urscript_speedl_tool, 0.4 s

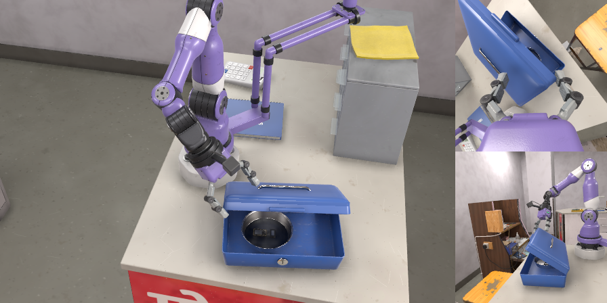R 33 805 745, 54 82 -19, -68 29 -67, 79. Camera 1898, 1 67 74, 100 -1 0

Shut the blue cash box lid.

speedl(in_tool([0.016, 0.039, 0.053, 0.03, 0.08, 0.71]), a=5)
rq_move(12)
